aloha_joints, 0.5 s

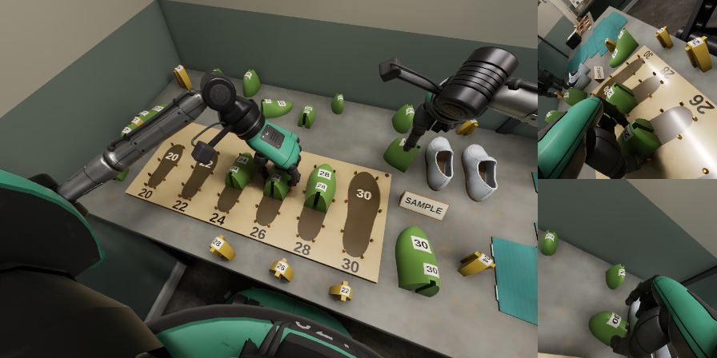R joints 83 43 -86 108 41 -83 84, 545 -127 77, 0 0 -100, 96 -27 0, 33, tips 15 13 125, 16 80 126, 6 43 74, -10 41 66, -21 39 59. L joints 25 45 -28 120 76 -80 -47, 382 117 30, 4 1 -100, 0 100 1, 26, tips 16 -18 124, 16 -72 125, 7 -45 63, -10 -43 56, -22 -42 50. Torso joints 241. Base. Head 20 51. Camera 124 26 466, 48 22 -85, 34 -94 -4
[0.438, 0.783, -0.494, 2.091, 1.318, -1.404, -0.820, 0.27, 0.016, -0.018, 0.124, 0.016, -0.072, 0.125, 0.007, -0.045, 0.063, -0.010, -0.043, 0.056, -0.022, -0.042, 0.050, 1.444, 0.746, -1.496, 1.883, 0.718, -1.441, 1.460, 0.35, 0.015, 0.013, 0.125, 0.016, 0.080, 0.126, 0.006, 0.043, 0.074, -0.010, 0.041, 0.066, -0.021, 0.039, 0.059, 0.241, 0.000, 0.000, 0.000, 0.351, 0.893]

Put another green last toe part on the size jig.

[0.439, 0.782, -0.495, 2.091, 1.317, -1.405, -0.818, 0.14, 0.016, -0.017, 0.124, 0.016, -0.074, 0.125, 0.007, -0.045, 0.063, -0.010, -0.044, 0.056, -0.021, -0.041, 0.051, 1.403, 0.738, -1.514, 1.861, 0.672, -1.411, 1.484, 0.35, 0.016, 0.013, 0.125, 0.016, 0.080, 0.126, 0.006, 0.043, 0.074, -0.010, 0.041, 0.066, -0.021, 0.039, 0.059, 0.241, 0.000, 0.000, 0.000, 0.351, 0.891]
